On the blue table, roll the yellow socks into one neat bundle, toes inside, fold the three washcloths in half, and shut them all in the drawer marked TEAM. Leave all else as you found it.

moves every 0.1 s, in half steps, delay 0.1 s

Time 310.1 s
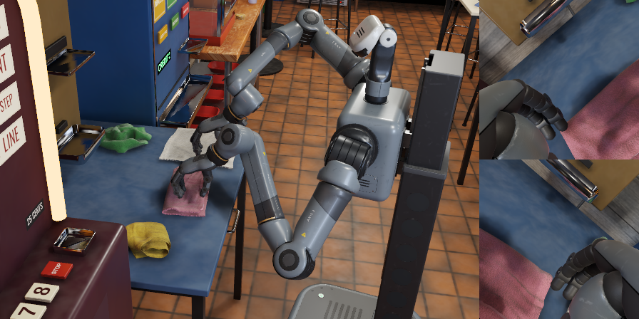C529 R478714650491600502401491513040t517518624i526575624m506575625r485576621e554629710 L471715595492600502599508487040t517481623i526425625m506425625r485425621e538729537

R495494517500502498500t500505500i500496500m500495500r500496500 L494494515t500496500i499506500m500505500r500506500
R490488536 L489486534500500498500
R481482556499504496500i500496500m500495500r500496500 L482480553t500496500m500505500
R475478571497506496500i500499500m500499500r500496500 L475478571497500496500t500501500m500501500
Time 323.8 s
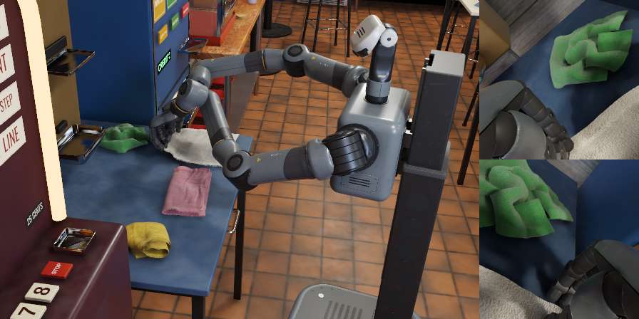C529 R443732726504600498408505540012t516531624i525559625m506561625r486561621e550661721 L442720675503600499599497486000t514457623i524452624m506450625r487452621e505698595

Rt500505500m500495500r500495500
Rt500505500i500495500m500495500r500495500
Rt500507499i499493499m500494500r500495500
Rt500508499m500495500r500495500
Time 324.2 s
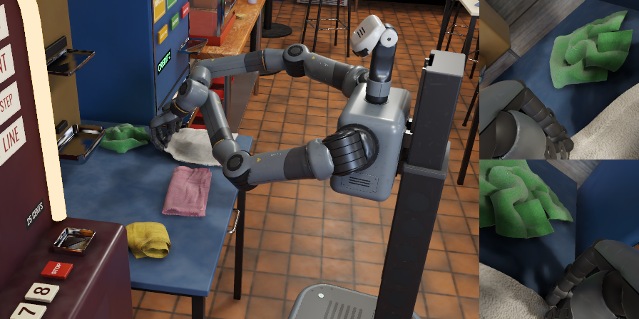C529 R443732726504600498408505540002t516536624i524555625m506555625r487555621e550661721 L442719675503600500599497486000t514457623i524452624m506450625r487452621e505698595

Rt501503499i499494498m500494500r500494500
Rt502511497i499493498m500497498
Rt503524491i499486494m500493496
Rt505535484i498480491m500491494
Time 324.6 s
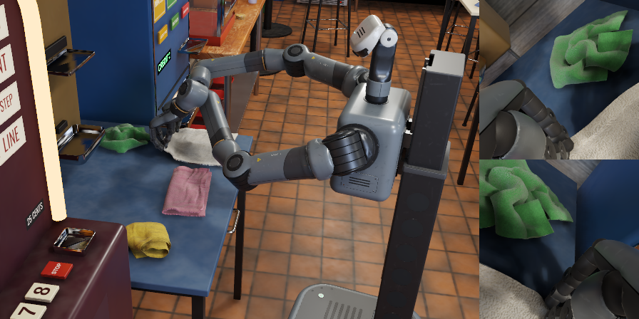C529 R443732726504600498408504540000t516536625i524552625m506550625r487548621e550661721 L442720675503600499599497486000t514457623i524452624m506450625r487452621e505698595

Rt506537482i498478490m500490495
hold
hold
hold
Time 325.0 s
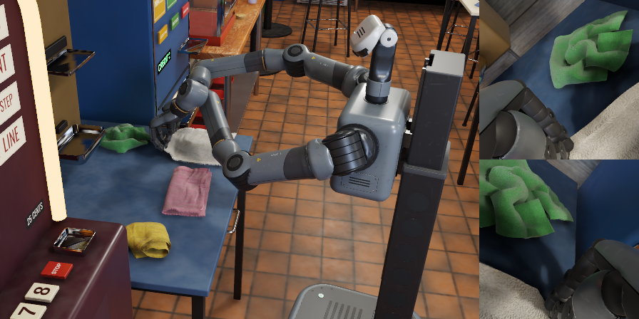C529 R443732726504600498408504540000t514544623i524548624m506549624r487548621e550661721 L442720675503600499599497486000t514457623i524452624m506450625r487452621e505698595

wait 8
R502498502
R504494501500498500500
R509486503500496500500
R510476500500494502500m500490494e512478510
R512470500500492502500
